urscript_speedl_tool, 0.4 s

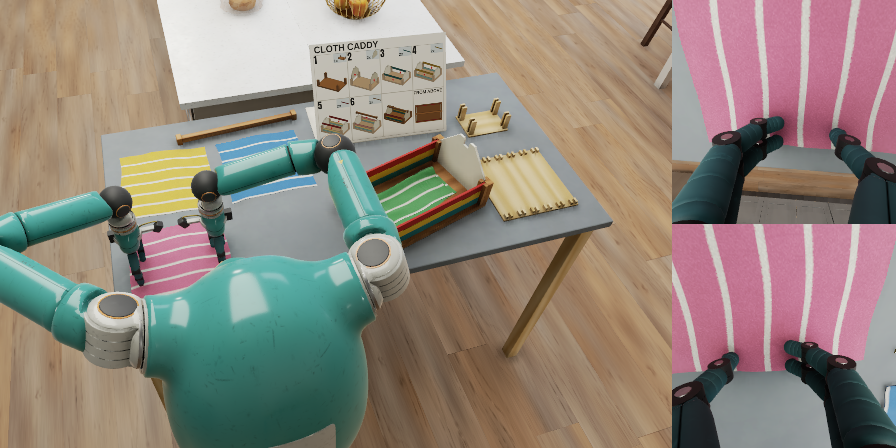R -247 1209 918, -1 100 5, -31 -5 95, 50, tips 0 -59 145, 12 8 147, -12 8 147. L -439 1207 858, -1 100 5, 30 5 -95, 50, tips 0 60 145, 12 -8 147, -12 -8 146. Base. Camera 2090, 4 77 64, 100 -5 0

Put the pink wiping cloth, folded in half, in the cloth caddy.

speedl(in_tool([-0.001, 0.001, 0.008, 0.00, 0.00, 0.00]), a=5) # right
rq_move(154) # right
set_thumb([0.000, 0.000, 0.000]) # right
set_index([0.000, 0.000, 0.000]) # right
set_middle([0.000, 0.000, 0.000]) # right
speedl(in_tool([0.000, 0.000, 0.009, 0.00, 0.00, 0.00]), a=5) # left
rq_move(154) # left
set_thumb([0.000, 0.000, 0.000]) # left
set_index([0.000, 0.000, 0.000]) # left
set_middle([0.000, 0.000, 0.000]) # left
set_base([0.000, 0.000, 0.000])
